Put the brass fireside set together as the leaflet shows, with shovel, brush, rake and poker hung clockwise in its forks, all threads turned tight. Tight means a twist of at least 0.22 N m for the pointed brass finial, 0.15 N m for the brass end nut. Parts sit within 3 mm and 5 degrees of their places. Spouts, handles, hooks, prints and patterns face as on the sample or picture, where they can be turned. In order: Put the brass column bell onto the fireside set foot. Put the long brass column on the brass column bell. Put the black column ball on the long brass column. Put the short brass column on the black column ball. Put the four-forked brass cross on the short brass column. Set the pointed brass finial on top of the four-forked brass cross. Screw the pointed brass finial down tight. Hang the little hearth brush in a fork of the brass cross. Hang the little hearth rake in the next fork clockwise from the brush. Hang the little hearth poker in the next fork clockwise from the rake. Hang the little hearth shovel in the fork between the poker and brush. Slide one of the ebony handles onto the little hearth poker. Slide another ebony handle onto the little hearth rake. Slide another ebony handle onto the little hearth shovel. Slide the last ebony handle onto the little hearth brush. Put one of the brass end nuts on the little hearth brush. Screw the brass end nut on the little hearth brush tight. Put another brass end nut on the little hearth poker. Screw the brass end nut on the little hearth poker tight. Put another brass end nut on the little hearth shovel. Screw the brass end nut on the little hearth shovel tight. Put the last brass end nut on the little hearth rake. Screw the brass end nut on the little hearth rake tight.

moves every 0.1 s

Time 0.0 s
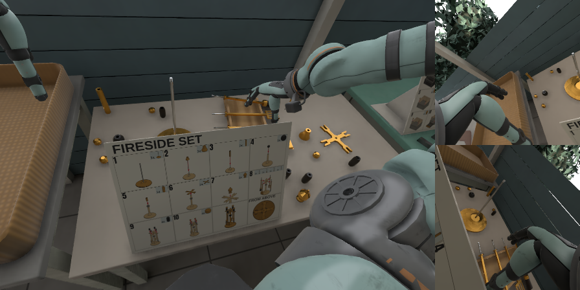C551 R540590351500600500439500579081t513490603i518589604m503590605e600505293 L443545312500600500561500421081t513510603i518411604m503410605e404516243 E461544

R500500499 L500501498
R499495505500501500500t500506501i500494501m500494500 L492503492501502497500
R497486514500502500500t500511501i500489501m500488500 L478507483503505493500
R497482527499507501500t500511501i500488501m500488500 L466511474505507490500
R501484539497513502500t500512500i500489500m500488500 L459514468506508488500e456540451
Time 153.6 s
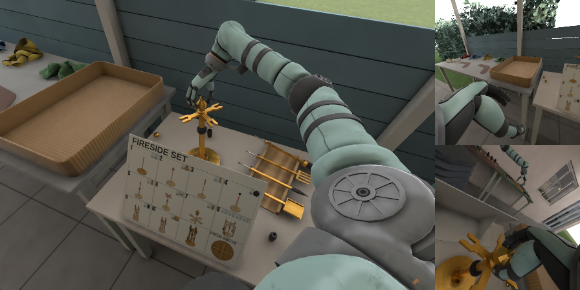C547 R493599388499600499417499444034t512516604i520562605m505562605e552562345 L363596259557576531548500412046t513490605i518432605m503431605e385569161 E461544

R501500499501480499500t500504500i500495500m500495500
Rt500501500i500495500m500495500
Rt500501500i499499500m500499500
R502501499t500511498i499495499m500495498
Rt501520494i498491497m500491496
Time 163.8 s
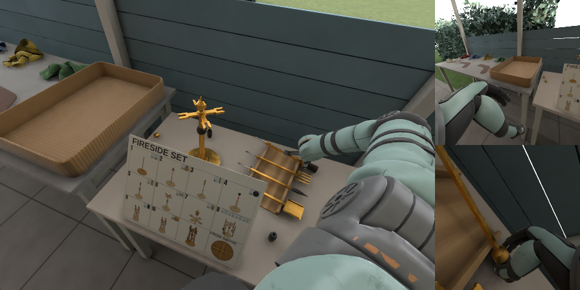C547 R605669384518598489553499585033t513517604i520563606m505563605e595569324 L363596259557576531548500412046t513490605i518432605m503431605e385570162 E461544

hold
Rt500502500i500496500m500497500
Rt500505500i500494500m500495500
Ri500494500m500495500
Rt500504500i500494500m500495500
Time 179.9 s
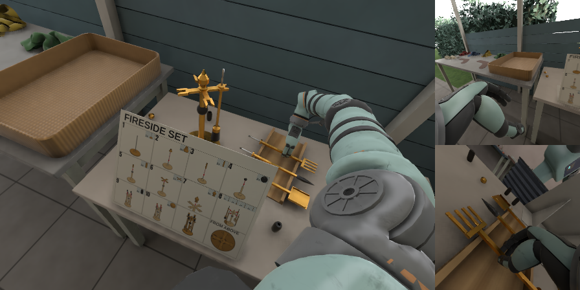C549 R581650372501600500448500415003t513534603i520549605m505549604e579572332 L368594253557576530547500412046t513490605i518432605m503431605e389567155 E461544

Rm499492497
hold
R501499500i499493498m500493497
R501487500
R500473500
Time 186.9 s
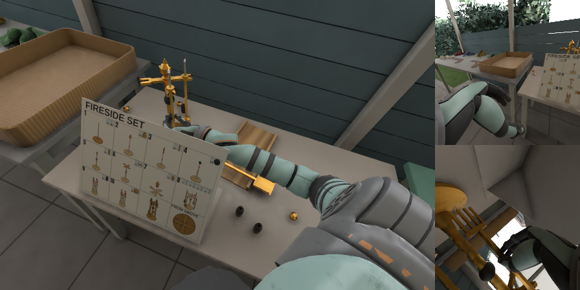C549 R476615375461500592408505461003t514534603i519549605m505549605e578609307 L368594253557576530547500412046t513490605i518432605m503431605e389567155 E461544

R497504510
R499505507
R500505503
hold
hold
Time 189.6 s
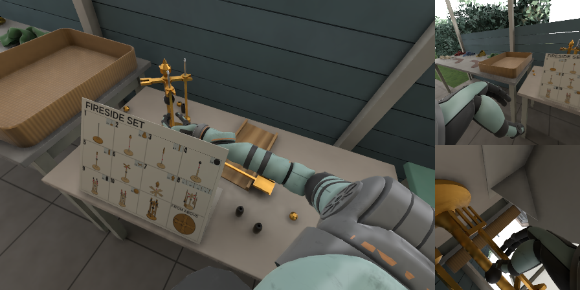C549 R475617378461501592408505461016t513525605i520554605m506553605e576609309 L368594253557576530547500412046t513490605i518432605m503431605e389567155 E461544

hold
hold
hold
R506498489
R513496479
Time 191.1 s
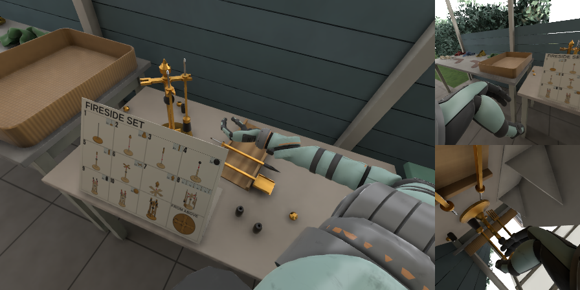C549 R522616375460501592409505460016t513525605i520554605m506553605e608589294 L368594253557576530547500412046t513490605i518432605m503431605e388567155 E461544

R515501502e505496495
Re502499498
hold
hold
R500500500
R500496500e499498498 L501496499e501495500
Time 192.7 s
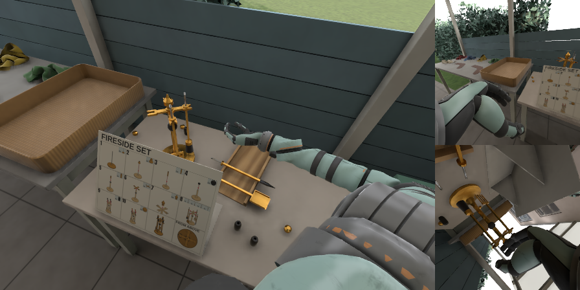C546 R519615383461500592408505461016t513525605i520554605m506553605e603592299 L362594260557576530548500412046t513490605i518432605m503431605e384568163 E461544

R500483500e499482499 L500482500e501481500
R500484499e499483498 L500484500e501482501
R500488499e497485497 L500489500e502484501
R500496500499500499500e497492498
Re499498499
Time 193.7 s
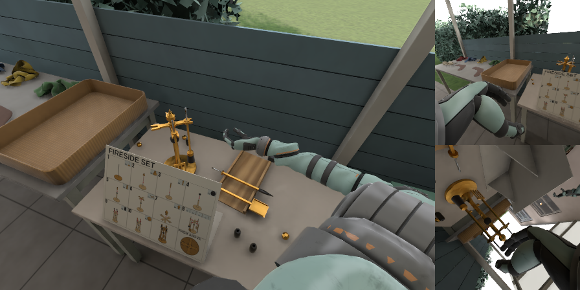C545 R516620386460501592408505460016t513525605i520554605m506553605e599597301 L360598263557576531548500412046t513490605i518432605m503431605e382572167 E461544

B500502493
B500503487
R500500499 B501504481
B501506476
B501508470
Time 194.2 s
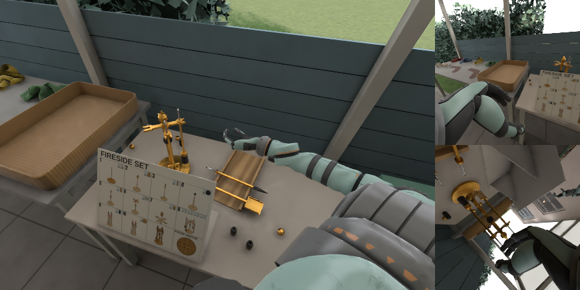C545 R516620386460501592408505460016t513525605i520554605m506553605e599597301 L359597263557576530548500412046t513490605i518432605m503431605e382572167 E461544

B501508464
B501509459
B501511454
B502512449
B502513444
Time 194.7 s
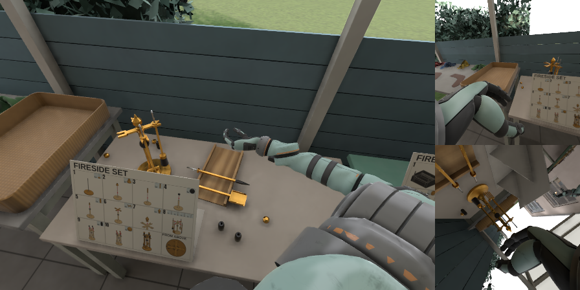C545 R516619386460501592408505460016t513525605i520554605m506553605e599597301 L359597263557576531548500412046t513490605i518432605m503431605e382572167 E461544

B502514440
B502515436
B503516433
B503516429
B503517426
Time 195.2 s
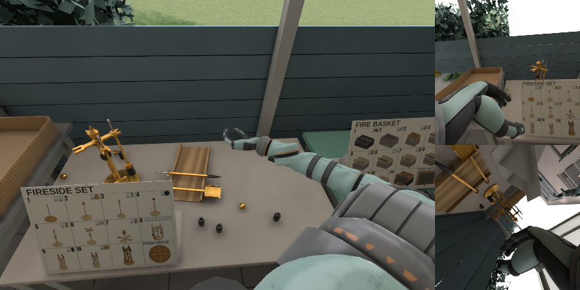C545 R516619386460501592408505460016t513525605i520554605m506553605e599597301 L360597263557576530548500412046t513490605i518432605m503431605e382572167 E461544

B503518423
B503518421
B503518420
B503519418
B503520416
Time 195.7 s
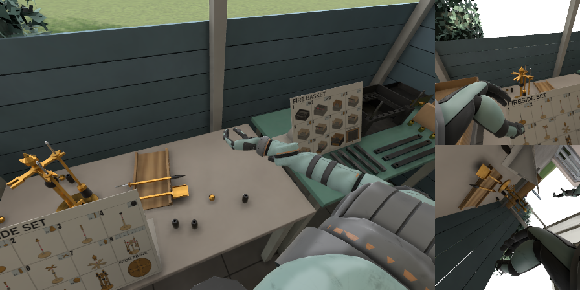C545 R516619386460501592408505460016t513525605i520554605m506553605e600597297 L360597263557576530548499412046t513490605i518432605m503431605e380572170 E461544

B503520415
B504520415
B504520416
B503519416
B503519417
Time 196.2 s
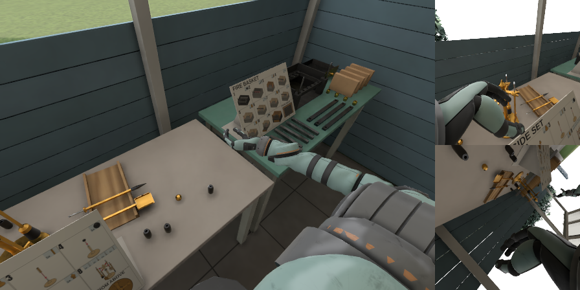C545 R516619386460501592408505460016t513525605i520554605m506553605e599597301 L360598263557576530548499412046t513490605i518432605m503431605e383572167 E461544

B503519417
B503519419
B503518422
B503518425
B503517427
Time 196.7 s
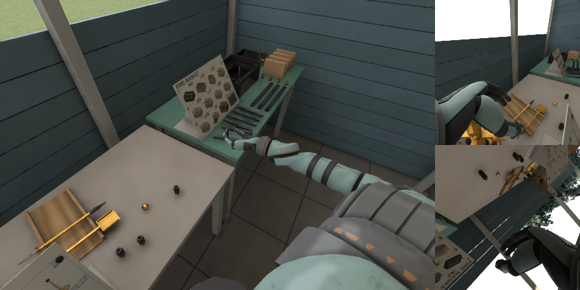C545 R516619386460501592408505460016t513525605i520554605m506553605e600597298 L360597263557576530548499412046t513490605i518432605m503431605e380572170 E461544

B503516430
B503515434
B502515438
B502514442
B502512447
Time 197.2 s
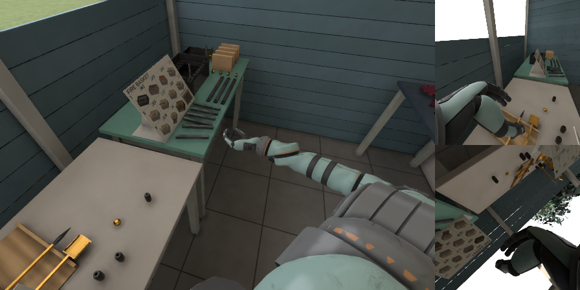C545 R516619386460501592408505460016t513525605i520554605m506553605e600597298 L360597263557576530548499412046t513490605i518432605m503431605e381572169 E461544

B502511452
B501510456
B501509461
B501508466
B501507472
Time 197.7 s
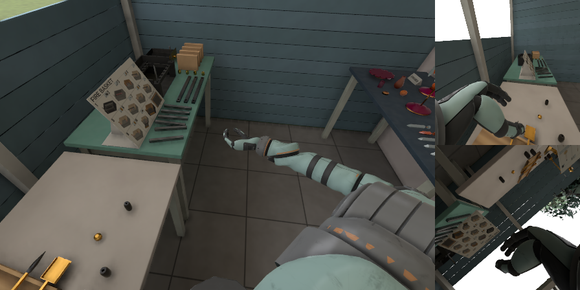C545 R516619386460501592408505460016t513525605i520554605m506553605e600597300 L360597263557576530548499412046t513490605i518432605m503431605e381572168 E461544

B501505478
B500503484
B500502490
B500501495
hold
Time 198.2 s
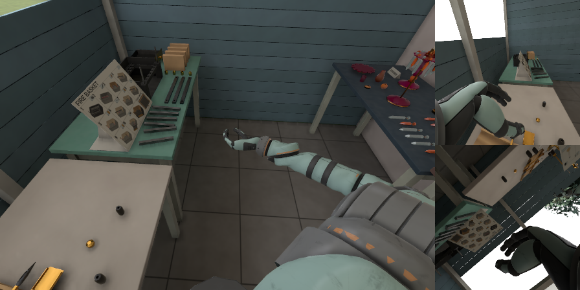C545 R516619386460501592408505460016t513525605i520554605m506553605e599597301 L360597263557576531548500412046t513490605i518432605m503431605e382572167 E461544

hold
hold
E511500
E535500
E567500
E599500
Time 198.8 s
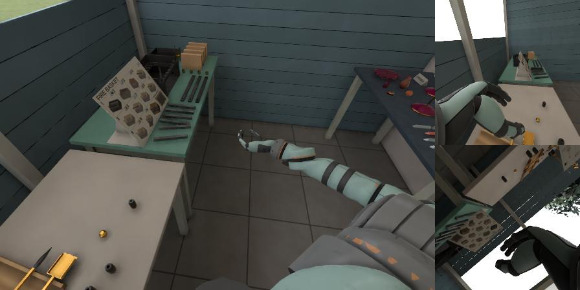C545 R536619383472501596404505472016t513525605i520554605m506553605e607597288 L365597280560576523537500407046t513490605i518432605m503431605e376572182 E468544

E625500
E642500
E648500
E643500
E627500
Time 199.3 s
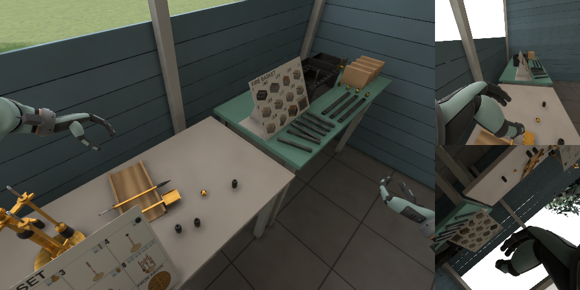C545 R629619319544501590410505544016t513525605i520554605m506553605e618597201 L433597358560576477465500406046t513490605i518432605m503431605e375572277 E510544

E601500
E568500
hold
hold
hold
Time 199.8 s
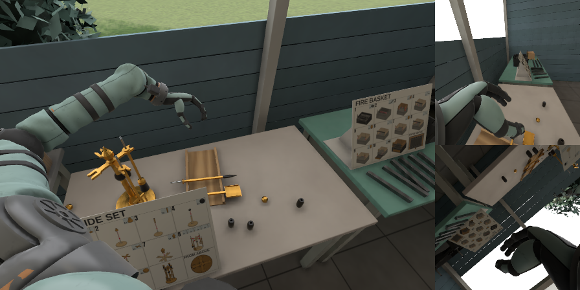C545 R653619266574501568432505573016t513525605i520554605m506553605e600597160 L484597373548576456433500426046t513490605i518432605m503431605e401572320 E532544

hold
hold
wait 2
L502509501499496504500t500493500i500505500m500505500
L505517502499493509500
L507523503499490512500i500505500m500505500
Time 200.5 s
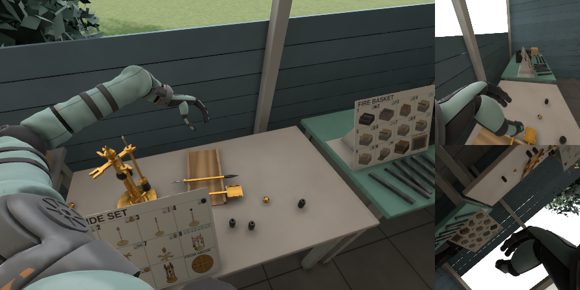C545 R653619265574501567433505574016t513525605i520554605m506553605e599597159 L486601374545579458437495423039t513486605i518435605m503435605e402571321 E532544

L507527504499488513500t500499500i500502500
L507529504499488513500t500495499i500503500
L506531505500488513500t500498500m500502500
L505532505501488513500t500496499i500503499
L505534505501488513500t501490498i500507499m500504499
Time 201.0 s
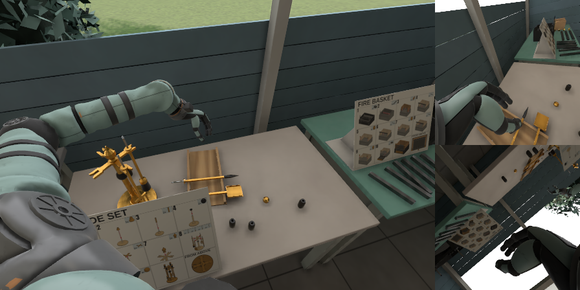C545 R653619265574501567433505574016t513525605i520554605m506553605e599597159 L489617377533588466459481411030t513481604i518439605m503438605e407571325 E532544

L504536505502487513500t500501500i500500501m500501500
L503538505503487513500i500498501
L502540504504487513500
L500543504505487513500
L498545505506488512500
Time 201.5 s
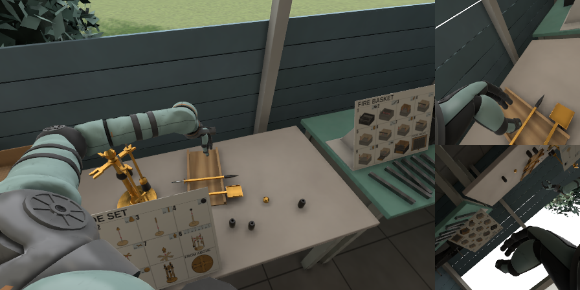C545 R653619265574501567433505574016t513525605i520554605m506553605e599597159 L490639380517596477487479403030t513482604i518439606m503439605e417580329 E532544

L496547504508488511500
L494550503510489511500
L492550502511490510500
L494543500510492507500
L496534499508495505500
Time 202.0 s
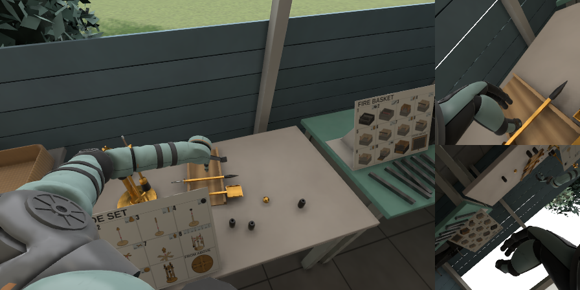C545 R653619265574501567433505574016t513525605i520554605m506553605e599597159 L487664382503600495508495400030t513482604i518439606m503439605e427595325 E532544

L498522499505498503500
L499512499
L499506499
hold
hold
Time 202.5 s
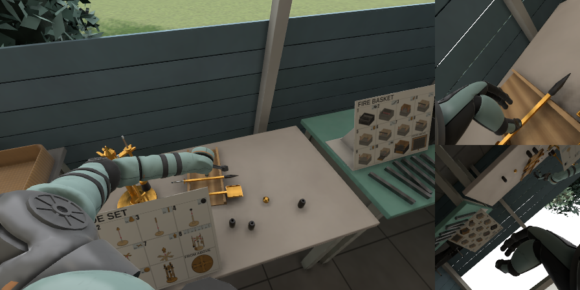C545 R653619265574501567433505574016t513525605i520554605m506553605e599597159 L487670382500600500510500400030t513482604i518439606m503439605e429599323 E532544

hold
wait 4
L500500500e500494505
Le501483513
L500501500e503475519
Le506473519
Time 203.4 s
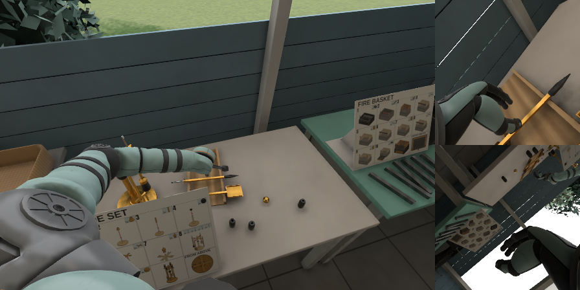C545 R653619265574501567433505574016t513525605i520554605m506553605e599597159 L487670382500600500510500400030t513482604i518439606m503439605e430593328 E532544

Le508474518
Le510474517
Le512475516
Le514475515
Le514478512
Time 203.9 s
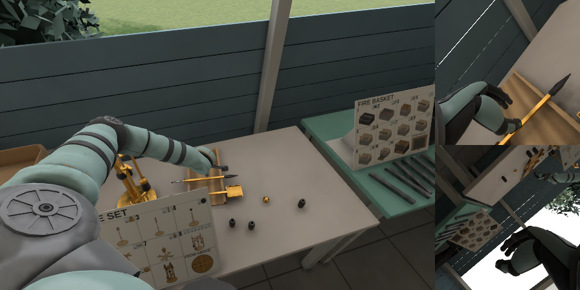C545 R653619265574501567433505574016t513525605i520554605m506553605e599597159 L487670383500600500510500400030t513482604i518439606m503439605e436579337 E532544

hold
hold
hold
L499510500t500498500i500504499m500502500
L498520500t500495500i500507500m500505500
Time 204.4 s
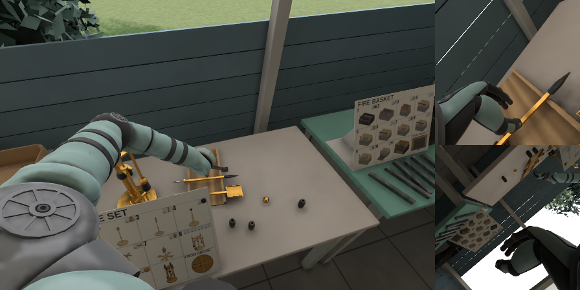C545 R653619265574501567433505574016t513525605i520554605m506553605e599597159 L487672383500600500510500400030t513482604i518440606m503439605e439578338 E532544

L498523500501499500500i500506500e510514497
L499523500t500496500i500504500m500505500
L499521500t500501500m500501500
L499518500t500496499i500504499m500501500
L499511499t500499500i500501500m500501500
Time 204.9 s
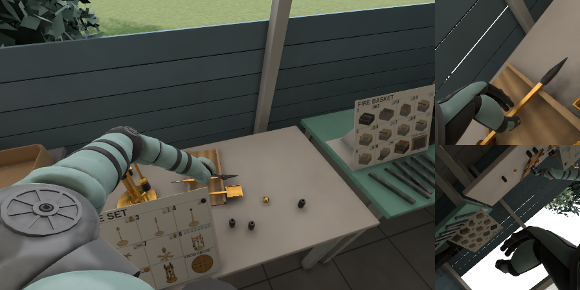C545 R653619265574501567433505574016t513525605i520554605m506553605e599597159 L486683383500600500511500401019t513477604i518447605m503445605e443586335 E532544

Lt500497500i500502500
L500501500t501491498i500506498m500504499
L500501500t500497500i500501500m500504500
Lt499498500i500503500m500505500
Lt499504501i500501501m500504500
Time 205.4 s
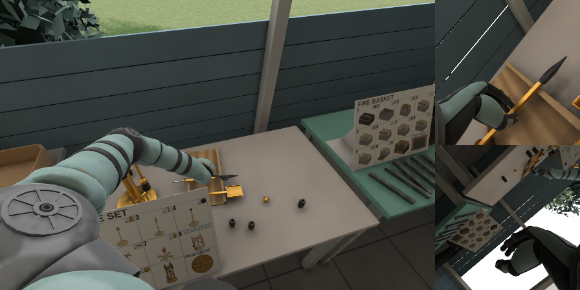C545 R653619265574501567433505574016t513525605i520554605m506553605e599597159 L486684383500600500511500401009t513472604i518451605m503450605e444587335 E532544

Li500503501m500505500
Li500504500m500505500
Li500506500m500505500
Lt500498500m500501500
Lt501492498i499504498m500501499
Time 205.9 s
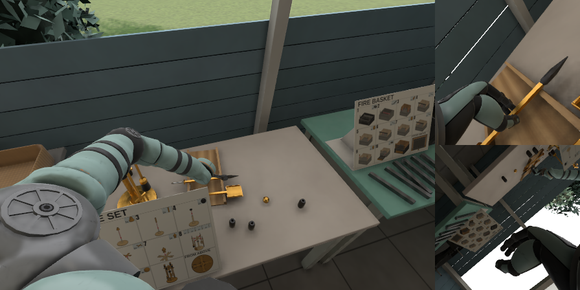C545 R653619265574501567433505574016t513525605i520554605m506553605e599597159 L486684383500600500511500401006t513475604i518456606m503455605e444586335 E532544

Lt501486496i499507496m500502498
Lt502481493i499510494m500504497
Lt502483494
Li499512495m501506498
hold
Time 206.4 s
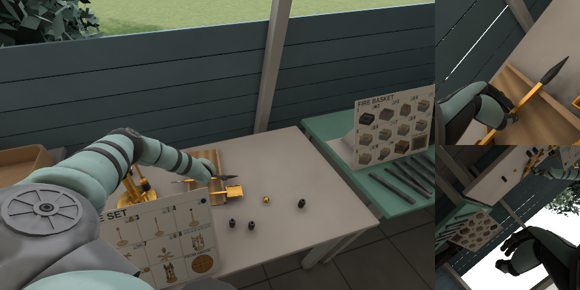C545 R653619265574501567433505574016t513525605i520554605m506553605e599597159 L486684383500600500511500401003t513471604i517456605m503455604e444587335 E532544

hold
hold
L499489500500501500500
L499478500500502499500
L500474499502508498500
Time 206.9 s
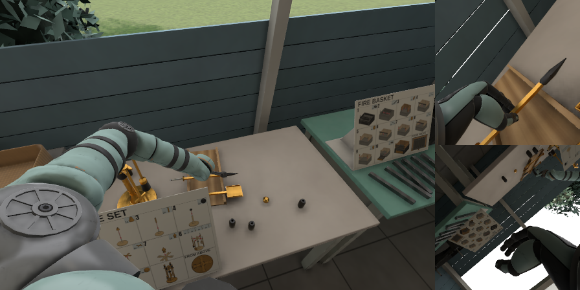C545 R653619265574501567433505574016t513525605i520554605m506553605e599597159 L486678383501600501508501400003t513472604i516456605m504456605e441583336 E532544

L500475499504514497500e480478504
L500476499505516496500
L500476500504517495500
L500475500504517495500
L500474501505517496500
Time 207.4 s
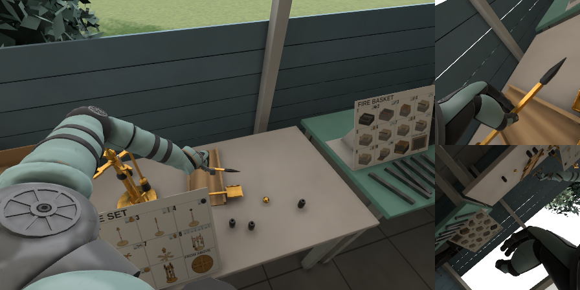C545 R653620265574501567433505574016t513525605i520554605m506553605e599597159 L487664383510599508477510403003t513472604i516456605m504456605e429573337 E532544

L499474502505517496500
L499474503505517495500
L498474504506517495500e482483495
L497474504506517496500
L497473505506516497500
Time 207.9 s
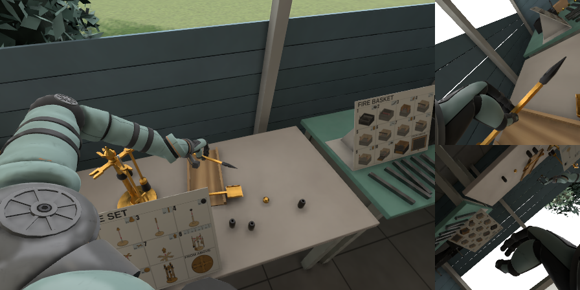C545 R653620265574501567433505574016t513525605i520554605m506553605e599597159 L486649385521597514449523417003t513472604i516456605m504456605e419564334 E532544

L497473506506516496500
L497473506506517496500
L496472507506517496500t501483494i500511495m500505497
L495472508506516496500
L494471508507516497500
